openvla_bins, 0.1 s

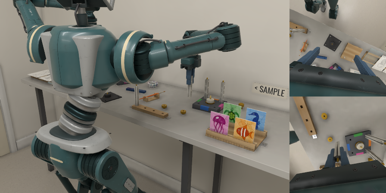R 216 -72 1329, 2 94 35, 61 -29 74, 15. L -272 -249 1452, 1 94 35, -87 -16 47, 110. Base. Camera 562, -1 -94 -35

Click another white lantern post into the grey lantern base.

146 128 127 128 128 128 17 128 128 128 128 128 128 255 128 128 128
